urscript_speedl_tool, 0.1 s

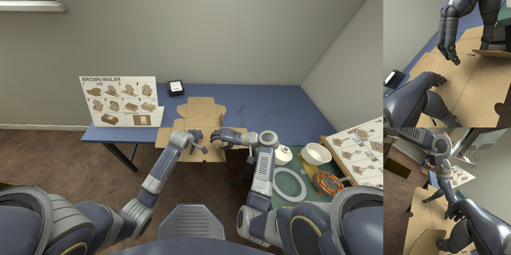R 137 585 337, -35 92 18, -82 -39 42, 56, tips 15 10 124, 21 81 125, 4 81 125, -12 81 122, -28 83 109. L 26 639 367, 2 100 4, -50 4 -86, 96, tips 15 14 121, 21 -106 124, 4 -107 125, -12 -107 122, -28 -103 103. Base. Head 0 53. Camera 1432, 0 79 61, 100 0 0

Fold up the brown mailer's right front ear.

speedl(in_tool([0.038, 0.026, 0.106, 0.09, 0.19, -0.43]), a=5) # right
rq_move(139) # right
set_thumb([0.000, 0.021, 0.000]) # right
set_index([0.000, -0.011, 0.000]) # right
set_middle([0.000, 0.000, 0.000]) # right
set_ring([0.000, 0.000, 0.000]) # right
set_little([0.000, 0.000, 0.000]) # right
speedl(in_tool([0.000, 0.000, 0.000, 0.00, 0.00, 0.00]), a=5) # left
rq_move(0) # left
set_thumb([0.000, 0.000, 0.000]) # left
set_index([0.000, 0.000, 0.000]) # left
set_middle([0.000, 0.000, 0.000]) # left
set_ring([0.000, 0.000, 0.000]) # left
set_little([0.000, 0.000, 0.000]) # left
set_base([0.000, 0.000, 0.00])
set_head([0.00, 0.00])
